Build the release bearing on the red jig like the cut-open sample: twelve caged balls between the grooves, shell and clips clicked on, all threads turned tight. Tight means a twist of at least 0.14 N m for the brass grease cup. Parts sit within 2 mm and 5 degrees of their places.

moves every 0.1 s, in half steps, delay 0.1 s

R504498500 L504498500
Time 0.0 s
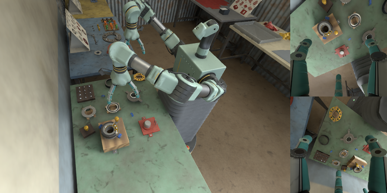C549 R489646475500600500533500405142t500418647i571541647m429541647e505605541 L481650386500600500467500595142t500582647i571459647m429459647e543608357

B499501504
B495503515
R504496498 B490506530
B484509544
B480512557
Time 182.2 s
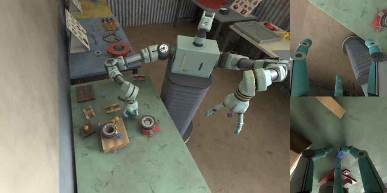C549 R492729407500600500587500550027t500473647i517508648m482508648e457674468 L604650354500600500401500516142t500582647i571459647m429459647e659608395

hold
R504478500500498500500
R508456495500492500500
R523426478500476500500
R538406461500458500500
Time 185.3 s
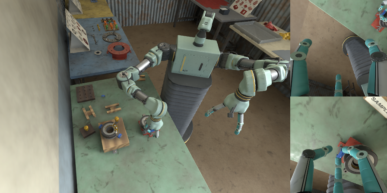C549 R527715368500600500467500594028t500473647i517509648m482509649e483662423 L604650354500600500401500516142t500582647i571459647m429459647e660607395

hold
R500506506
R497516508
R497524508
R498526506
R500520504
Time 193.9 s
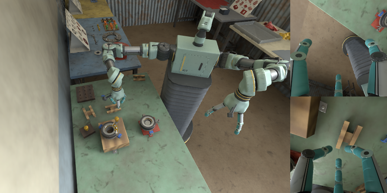C549 R468715420500600500483501598038t500473646i523513647m477514647e452656487 L604650354500600500401500516142t500582647i571459647m429459647e660608395

R392518599500510500500
R394518597500510502500
R396516593500510502500
R409514582500508502500
R426510567
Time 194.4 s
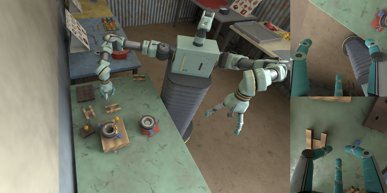C549 R447719438500600500489500599038t500473646i523513647m477514647e454652506 L604650354500600500401500516142t500582647i571459647m429459647e660608395

R451506547500504500500
R472502528
hold
hold
hold
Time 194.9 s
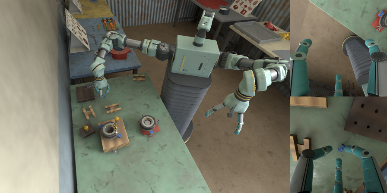C549 R439720445501600500491500600038t500473646i523513647m477514647e455650513 L604650354500600500401500516142t500582647i571459647m429459647e660608395

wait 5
R504496500
hold
hold
R504516502
R502534502
R502548502
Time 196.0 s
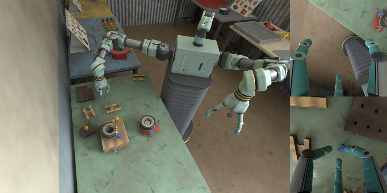C549 R439721445500600500491500600038t500473646i523513647m477514647e455650513 L604650354500600500401500516142t500582647i571459647m429459647e660608395

R502546502
R502534502
hold
hold
hold
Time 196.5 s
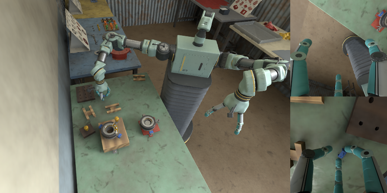C549 R439729445500600500491500600038t500473646i523513647m477514647e455651511 L604650354500600500401500516142t500582647i571459647m429459647e660608395

hold
Ri493496500m507496500
Ri494497501m506496501
Ri493496500m507496500
Ri493496499m507496499
Ri491495498m509495498
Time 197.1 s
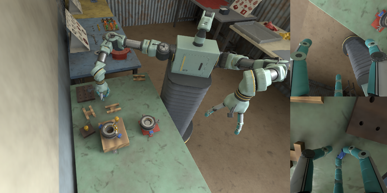C549 R439729445500600500491500600031t500473646i519511648m481511648e455651511 L604650354500600500401500516142t500582647i571459647m429459647e660608395

Ri490496498m510496498
Ri489497497m512497497
Ri486498495m514497495
Ri484499494m516499494
Ri483500494m517500494
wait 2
R502480502
R502460502
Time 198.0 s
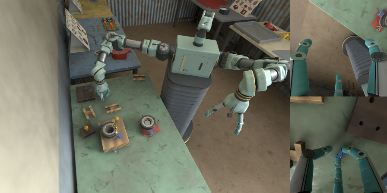C549 R439729445500600500491500600028t500473646i517509649m483509649e455651511 L604650354500600500401500516142t500582647i571459647m429459647e659608395

R502432502
R502412502
R502412502
R504426502500502500500
R502452502
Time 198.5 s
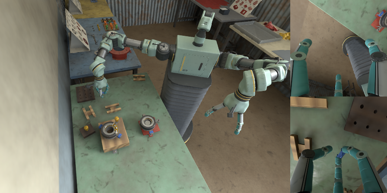C549 R439718445500600500491500600028t500473646i517509649m483509649e455649513 L604650354500600500401500516142t500582647i571459647m429459647e660608395

hold
hold
R502494502
hold
hold
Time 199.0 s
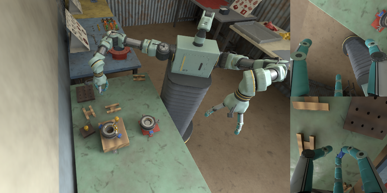C549 R439712445500600500492500600028t500473646i517509649m483509649e455648514 L604650354500600500401500516142t500582647i571459647m429459647e659608395

B496501496
B486506484
B472512468
B459518452
B450522442
B445524437
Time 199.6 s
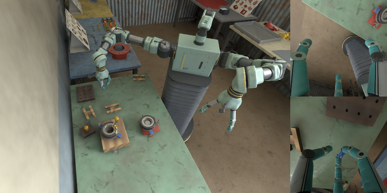C549 R441713466501600501500499600028t500473646i517509649m483509649e464648535 L598651362501600501403500523142t500582647i571459647m429459647e658607400

B446524438
B453521444
B464516457
B478509473
hold
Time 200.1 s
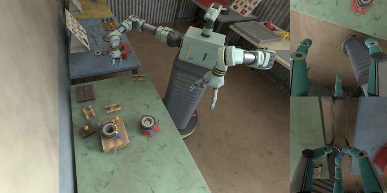C549 R456711523500600499520501598028t500473646i517509649m483509649e490649582 L590650389500600500410500543142t500582647i571459647m429459647e653608412

hold
hold
hold
hold
hold
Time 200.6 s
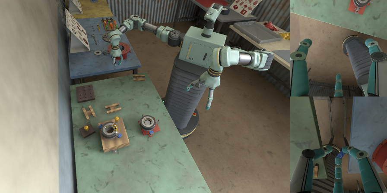C549 R456713525501600500522499598028t500473646i517509649m483509649e493649586 L587651389501600500410501544142t500582647i571459647m429459647e652608413

hold
hold
hold
R509496483500510500500 L502498500
R522494464500524500500
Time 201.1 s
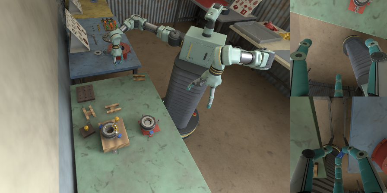C549 R457712526500600500522500598028t500473646i517509649m483509649e493649587 L588650390500600500410500544142t500582647i571459647m429459647e653608413

R538490431500542500500
R550490404500560500500
R560490380500574500500
R565490365500582500500
R569490357500588500500
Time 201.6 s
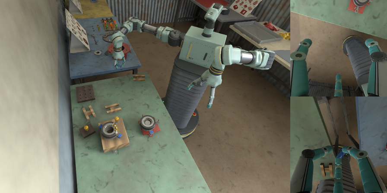C549 R463711513501600500548500588028t500473646i517509649m483509649e489651579 L588650390500600500410500544142t500582647i571459647m429459647e653608413

R573488355500590500500
R573488355500590500500
R575486355500590500500
R572488353500590500500
R572488353500592500500
